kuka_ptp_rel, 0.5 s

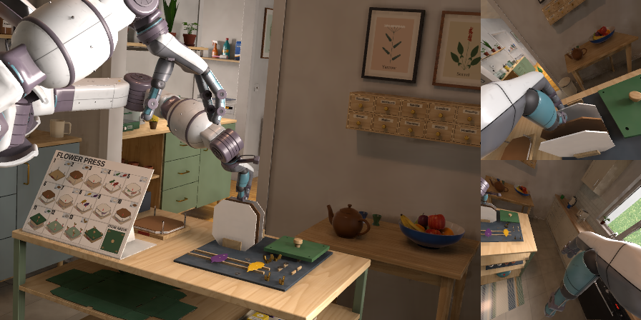R joints 96 105 -40 124 -79 88 -157, 393 -514 532, 1 -1 -100, 100 0 1, 119, tips 21 -14 152, 30 130 154, 6 130 155. L joints 109 29 -108 94 54 -96 122, 795 148 166, 10 9 -99, -58 -80 -13, 0, tips 22 -47 152, 24 -72 155, 8 -54 93. Torso joints 532. Base. Camera 68 -1783 687, 34 92 -18, 94 -33 8

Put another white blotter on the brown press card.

R: PTP_REL {A1 -0.01, A2 -0.04, A3 0.05, A4 0.02, A5 -0.02, A6 0.05, A7 0.05}
L: GRIP(0.3)
L: SET_thumb({thumb_x -0.4, thumb_y -7.0, thumb_z -0.8})
L: SET_index({index_x 0.0, index_y 6.2, index_z 0.0})
